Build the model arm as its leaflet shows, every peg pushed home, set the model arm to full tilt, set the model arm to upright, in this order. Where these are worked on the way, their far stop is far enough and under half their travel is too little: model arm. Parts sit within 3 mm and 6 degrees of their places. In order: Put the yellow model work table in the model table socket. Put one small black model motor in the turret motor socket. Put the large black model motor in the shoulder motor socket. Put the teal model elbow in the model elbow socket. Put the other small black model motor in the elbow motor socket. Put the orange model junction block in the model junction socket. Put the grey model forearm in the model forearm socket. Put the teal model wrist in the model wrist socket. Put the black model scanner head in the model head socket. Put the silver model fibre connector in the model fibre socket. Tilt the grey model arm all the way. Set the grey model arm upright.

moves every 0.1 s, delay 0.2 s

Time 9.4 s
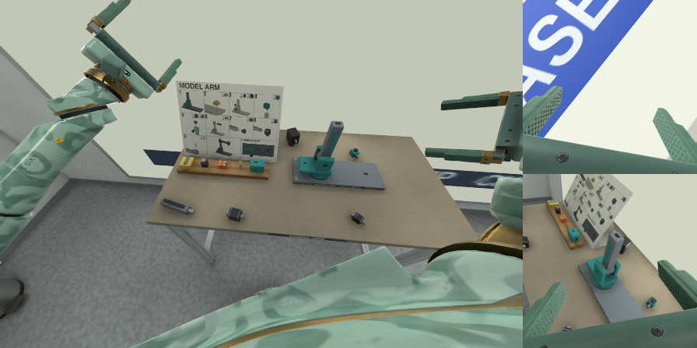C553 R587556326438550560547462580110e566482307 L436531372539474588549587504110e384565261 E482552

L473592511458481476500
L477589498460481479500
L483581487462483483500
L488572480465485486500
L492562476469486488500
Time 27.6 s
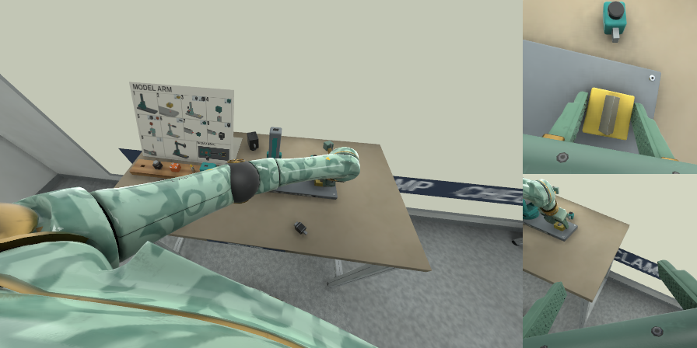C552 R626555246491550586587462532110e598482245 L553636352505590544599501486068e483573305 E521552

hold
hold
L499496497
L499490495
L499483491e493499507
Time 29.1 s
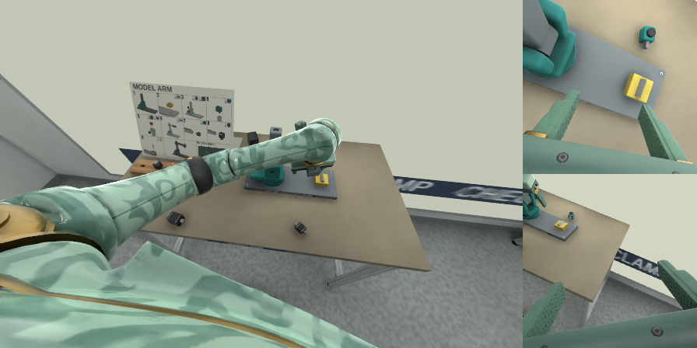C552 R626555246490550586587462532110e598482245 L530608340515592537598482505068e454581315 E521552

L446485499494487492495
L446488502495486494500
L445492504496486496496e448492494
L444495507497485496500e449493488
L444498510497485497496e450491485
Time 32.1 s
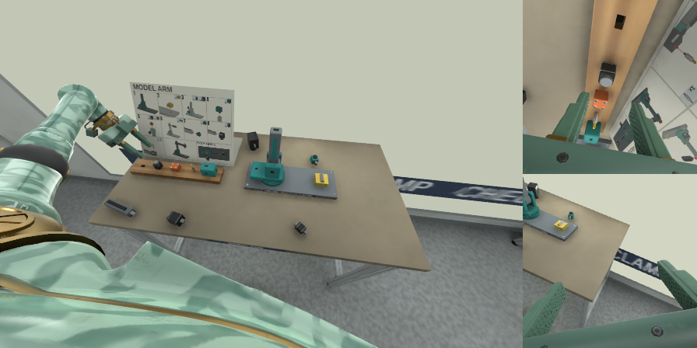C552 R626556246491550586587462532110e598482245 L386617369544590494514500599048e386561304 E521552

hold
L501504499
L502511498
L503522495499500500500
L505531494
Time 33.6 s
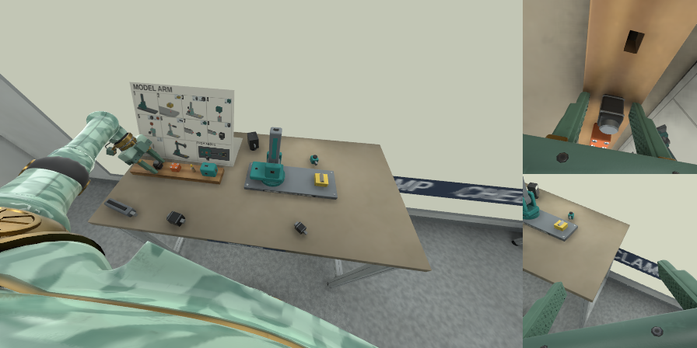C552 R626556246491550586587462532110e598482245 L390637366543590493514501599048e390569304 E521552

L500501500500500500496
hold
L500501500500500500496
hold
L500501500500500500496
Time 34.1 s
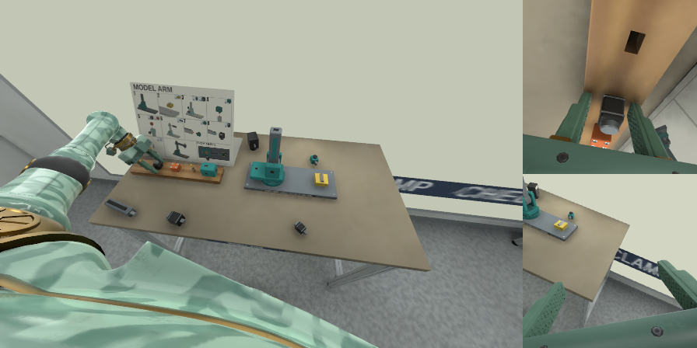C552 R626556246491550586587462532110e598482245 L389637366543590493514501599042e390569304 E521552

hold
L500501500500500500496
hold
hold
L500501500500500500496
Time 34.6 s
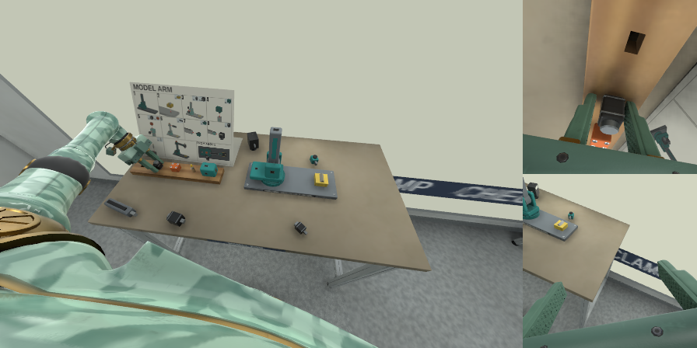C552 R626556246491550586587462532110e598482245 L389637366543590493514501599034e390569304 E521552

hold
L500501500500500500497
hold
L500501500500500500496
hold
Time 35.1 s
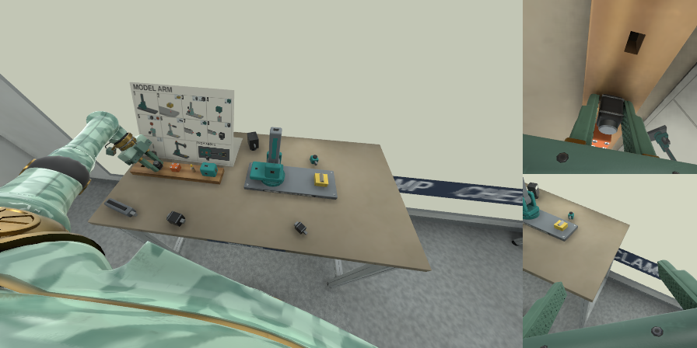C552 R626556246491550586587462532110e598482245 L389637366543590493514501599027e390569304 E521552

hold
L500501500500500500496
hold
L500501500500500500496
hold
L500501500500500500505
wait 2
L500498499
L501494499
L501487499
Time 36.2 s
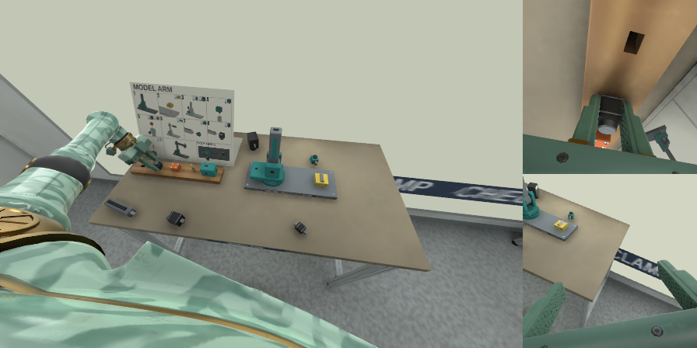C552 R626556246491550586587462532110e598482245 L389637366543590493513501599023e391569305 E521552

L502481499
L508473498501500500500
L517466496501501501500
L528465494502501503500
L537466494505501506500
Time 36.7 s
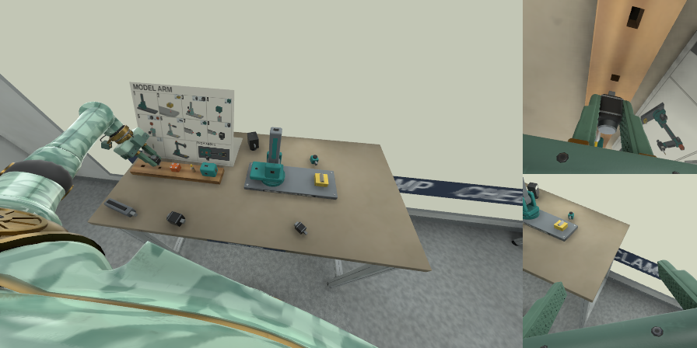C552 R626555246491550586587462532110e598482245 L392627366542590494513500599023e385567300 E521552

L542468493508500508500
L545471493510499510500
L545474494512498511500e492487495
L546474496513497511500e498494501
L546474498513498508500e506501509
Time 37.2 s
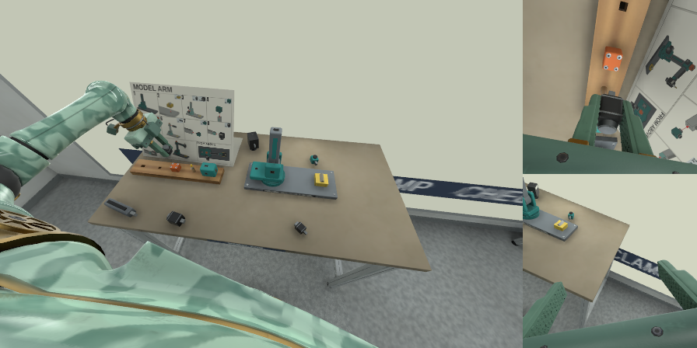C552 R626556246491550586587462532110e598482245 L413610363526596507514489598023e374558291 E521552

L546475499511499506500e513508516
L547475500508500504500e521513523
L548475502505501501500e526514527
L547477504502502497500e527507528
L546479504498504495500e520485529
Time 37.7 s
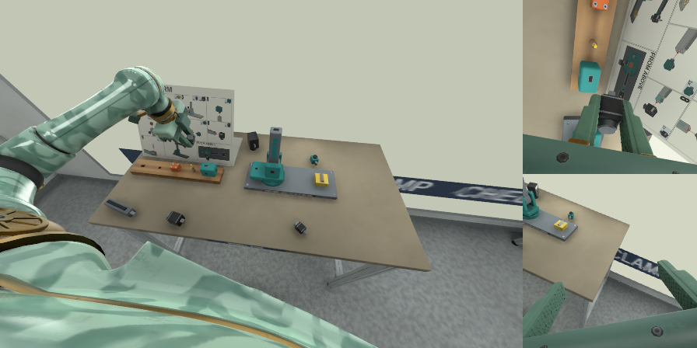C552 R626555246491550586587462532110e598482245 L436597362514596526514473595023e379560297 E521552

L545479505494505493500e520474530
L546477506491506491500e527482529
L549477507489508490500e537491530
L549477509487508490500e543494529
L549476511487508491500
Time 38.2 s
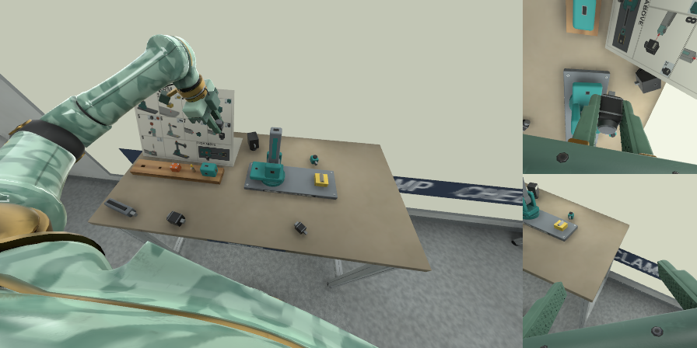C552 R626556246491550586587462532110e598482245 L465584366526595516520479596023e393555314 E521552

L549476512488508492500
L548477512490507494500
L548477513492506496500
L543479513495504497500
L537481512498502498500
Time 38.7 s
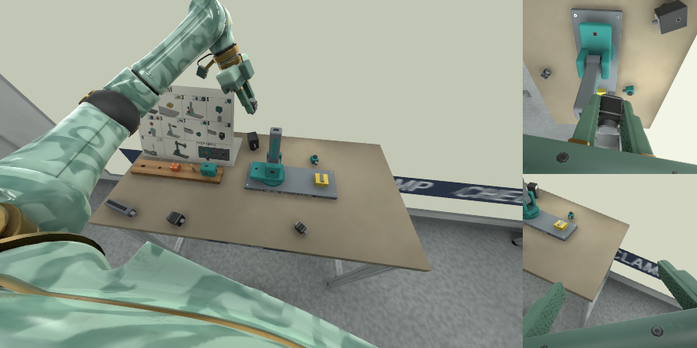C552 R626556246491550586587462532110e598482245 L492572372539591488533498595023e420548328 E521552

L525487508
L514493505501500500500
L506497503501500500500
L502499501
hold
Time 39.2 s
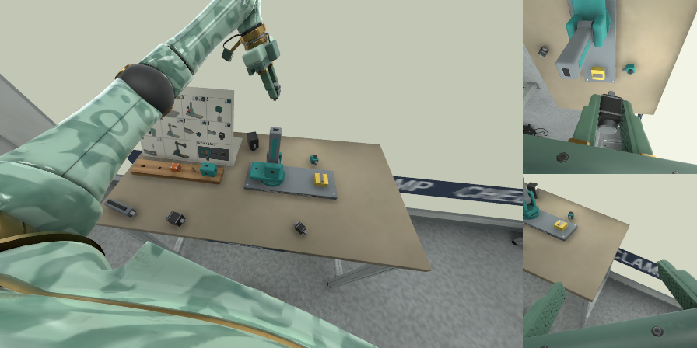C552 R626556246491550586587462532110e598482245 L506564376541590484536501593023e441538332 E521552

hold
hold
B498496506
B493488522
B488480539
B484474551
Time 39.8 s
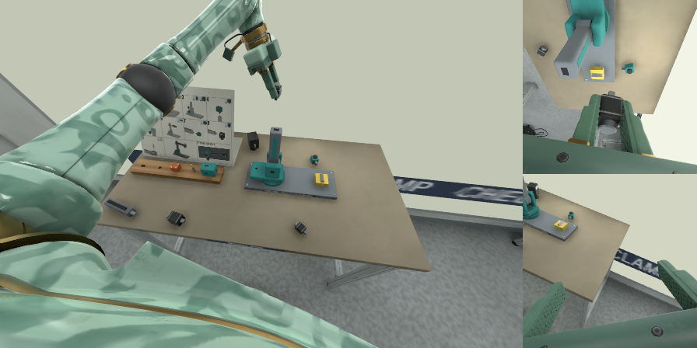C552 R626555246491551586587462532110e598482244 L507564376541590484536501593023e442538331 E521552

B483471556
B484472553
B487477543
B492487526
hold
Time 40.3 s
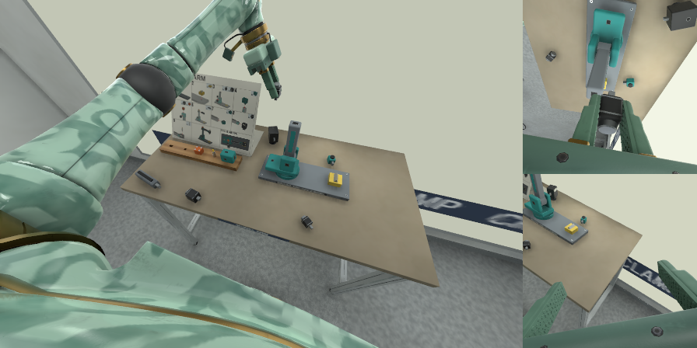C552 R626556246491550586587462532110e598482245 L507564377541590484536500593023e442538332 E521552

hold
hold
hold
hold
hold
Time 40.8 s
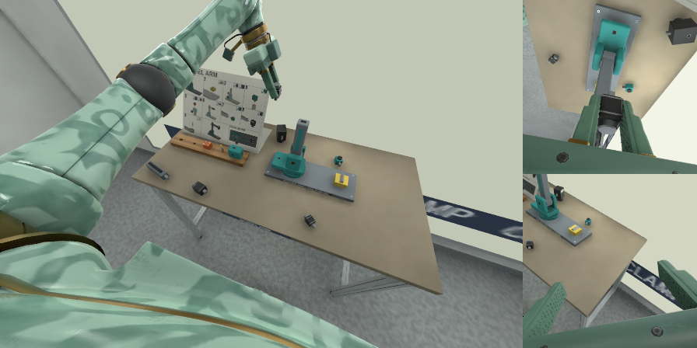C552 R626555246491551586587462532110e598482244 L507565376541590484536500593023e442538331 E521552

hold
hold
hold
L500504499
L499510500
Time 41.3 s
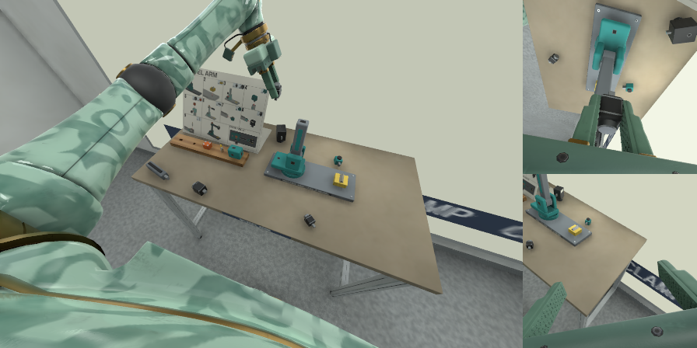C552 R626556246491550586587462532110e598482245 L507564376541590484536500593023e442538331 E521552

L498522501503499501500
L497534501507497502500
L497543501511496503500
L497547502513495503500
L497550502509496502500
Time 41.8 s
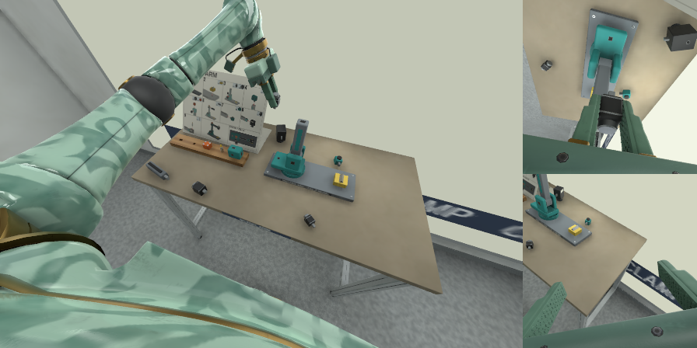C552 R626556246491550586587462532110e598482245 L506574377539591489534496594023e438545331 E521552

L498551500502499500500
L500550497494503498500
L502547495488505496500
L503543495489505496500
L504537496493503497500
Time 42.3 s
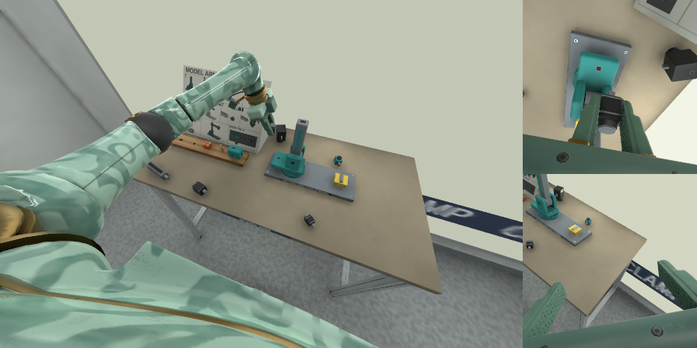C552 R626556246491550586587462532110e598482245 L505601377537593498532489594023e434560327 E521552

L504525497496501499500
L503513498
hold
hold
hold
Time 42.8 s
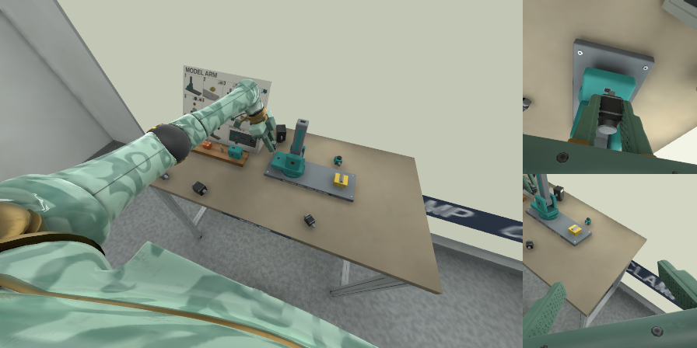C552 R626556246491550586587462532110e598482245 L507619375541590484536500593023e442566325 E521552

L500500500
hold
hold
L504501497
L509504495
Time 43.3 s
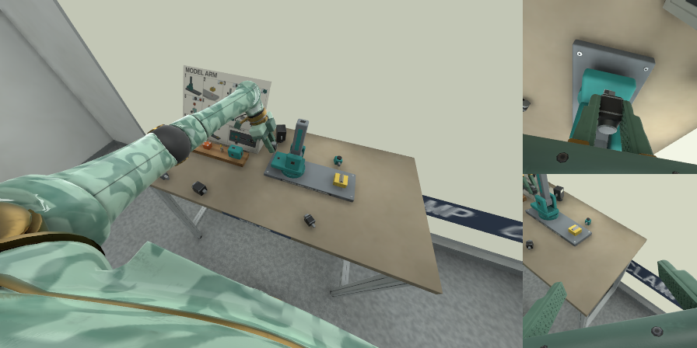C552 R626556246491550586587462532110e598482245 L507619375541590484536500593023e442566325 E521552

L513508494
L513509493
L509508495499501500500
L504506498
L502504499
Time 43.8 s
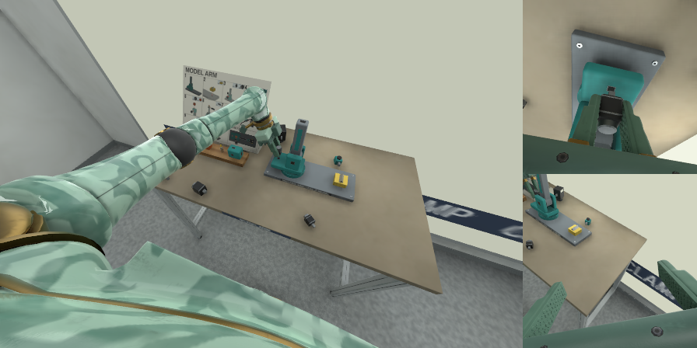C552 R626556246491550586587462532110e598482245 L512623372541590484536500593023e445567324 E521552

L500504499
L500504500
L500503500
L500502500
L500503499
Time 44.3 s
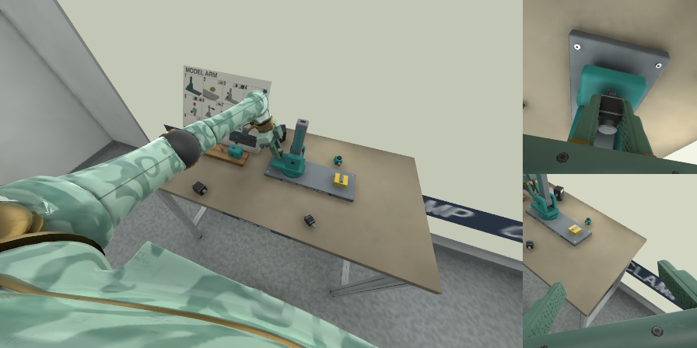C552 R626556246491550586587462532110e598482245 L513625372541590483537501593023e448568324 E521552

hold
hold
L500501499
L500499499
L501499499
L502500499
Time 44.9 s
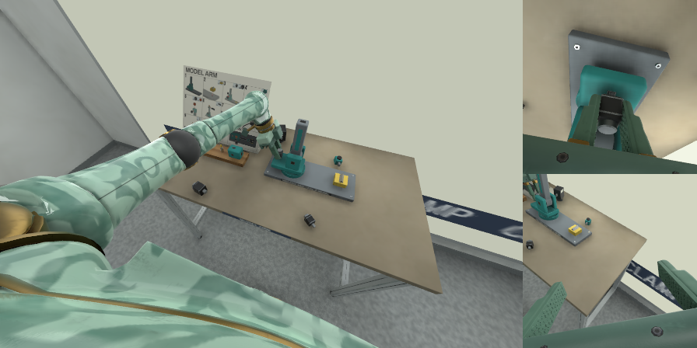C552 R626556246491550586587462532110e598482245 L513625372541590483537501593023e448568324 E521552

L501501500
L500501502
L499501501
L498501500
L498501499
